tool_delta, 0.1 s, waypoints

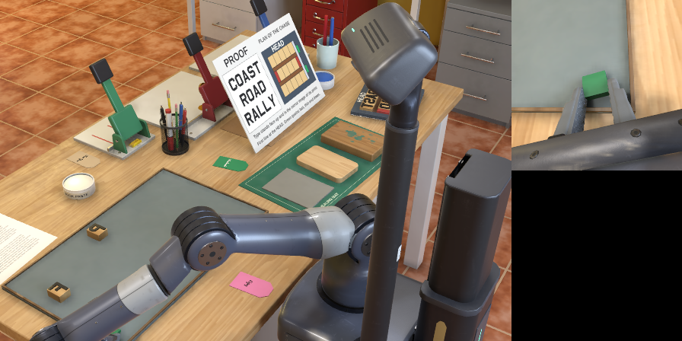R -313 1165 1063, 25 64 72, 94 1 -34, 29. Base. Camera 1189, 0 57 82, 100 0 0

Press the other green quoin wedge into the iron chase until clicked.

R533501481499500499491 B500500500
